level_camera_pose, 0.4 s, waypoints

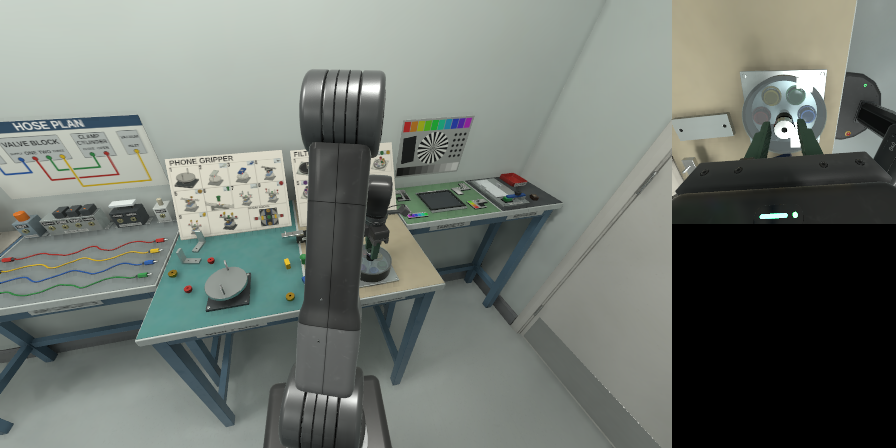R 113 568 588, 0 100 0, 27 0 -96, 37. Base. Camera 648, 0 62 79, 100 0 0
R528642397500600500527500404037 B500500500

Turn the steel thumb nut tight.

R528642397500600500592500460037
